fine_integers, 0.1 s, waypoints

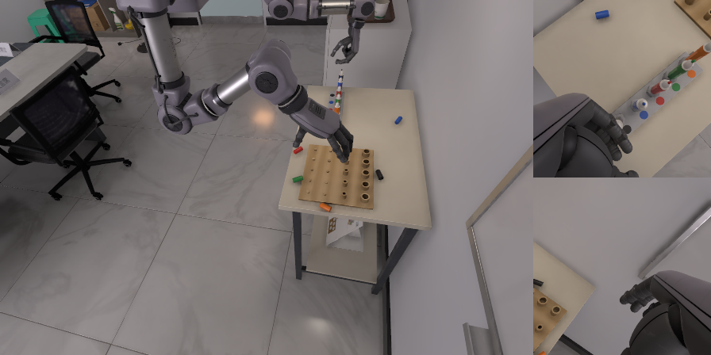R 380 -280 357, 0 0 -100, 100 0 0, 96, tips 15 -12 123, 26 105 124, 5 106 125, -16 106 122, -40 102 103. L 372 430 196, -76 -7 -64, -65 15 75, 20, tips 15 -29 124, 22 -64 125, 5 -64 125, -11 -40 66, -27 -37 59. Base. Camera 414 -779 849, -22 60 -77, 97 23 -10
37989,-28022,35702,22212,22182,-54,9600,1501,-1206,12306,2592,10543,12444,500,10633,12532,-1610,10619,12174,-3972,10203,10318,37232,42969,19629,15624,-17697,-6536,1963,1514,-2933,12385,2195,-6381,12534,500,-6413,12492,-1130,-4009,6612,-2702,-3747,5920,0,0,0

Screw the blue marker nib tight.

37970,-28024,35675,22308,22160,-5,9600,1499,-1201,12307,2591,10539,12445,500,10631,12533,-1610,10615,12175,-3972,10200,10320,37818,42039,19642,18874,-14003,-7181,1977,1426,-2847,12384,2214,-6375,12536,500,-6450,12496,-1155,-4033,6490,-2738,-3769,5892,4,-3,1
